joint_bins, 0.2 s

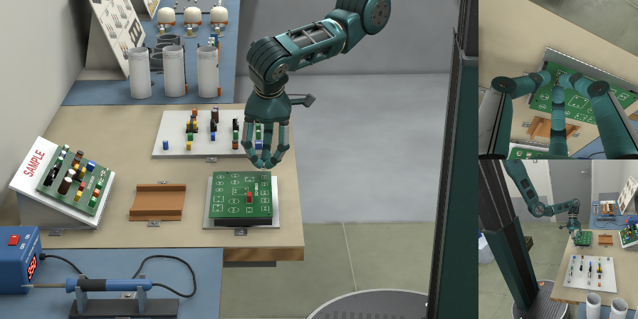R joints -51 8 80 -28 -113 -46, 314 208 47, 6 5 -100, -4 100 5, 11, tips 0 -21 152, 9 5 153, -9 5 154. Torso joints 832. Base. Camera 115 1656 749, 15 -89 -43, -99 -16 -2

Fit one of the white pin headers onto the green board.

128 137 110 127 127 122 0 128 128 128 128 128 128 128 128 128 128 128 128 128
